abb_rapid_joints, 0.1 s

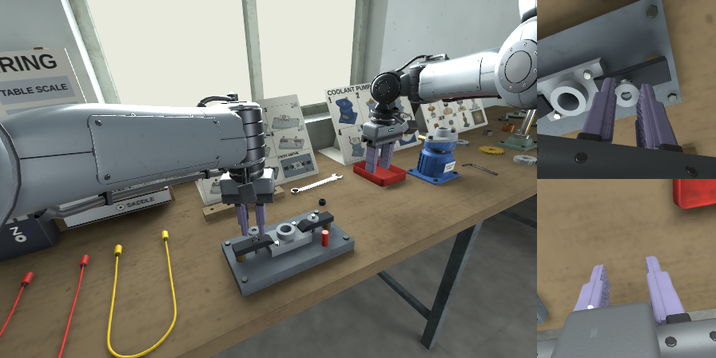R joints -23 -5 27 108 -53 -82 25, 251 -330 110, 1 0 -100, 1 -100 0, 40. L joints -19 16 -50 106 30 -81 -8, 190 67 95, 0 0 -100, 50 87 0, 24. Torso joints 683. Base. Camera -206 190 414, 82 -34 -46, -42 -91 -7
T_ROB_R: MoveAbsJ [-22.9,-4.9,27.3,107.9,-53.0,-81.8,25.3], vmax, fine, tool0;
T_ROB_R: g_MoveTo 39.9;
T_ROB_L: MoveAbsJ [-18.9,16.0,-50.0,106.3,30.2,-80.8,-7.9], vmax, fine, tool0;
T_ROB_L: g_MoveTo 23.7;
Set_torso [683.5];
Set_base [0.0,0.0,0.0];

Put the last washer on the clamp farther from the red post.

T_ROB_R: MoveAbsJ [-22.9,-5.0,27.5,108.0,-53.1,-81.9,25.2], vmax, fine, tool0;
T_ROB_L: MoveAbsJ [-19.2,15.0,-49.5,105.3,31.5,-80.0,-9.9], vmax, fine, tool0;
T_ROB_L: g_MoveTo 0.0;
Set_base [0.0,-0.1,0.0];
